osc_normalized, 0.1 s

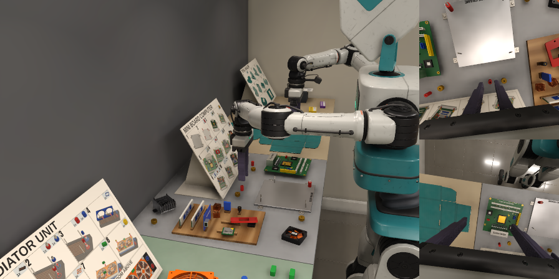R 370 -310 168, 0 0 -100, 0 100 0, 128. L 518 -3 64, 0 0 -100, 2 100 0, 32. Base. Camera 200 1303 722, 30 -88 -36, -95 -31 -3

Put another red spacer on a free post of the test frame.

[0.000, 0.000, 0.000, 0.000, 0.000, 0.000, -1.00, 0.006, 0.001, -0.034, 0.000, 0.000, 0.000, 0.50, 0.000, 0.000, 0.000]
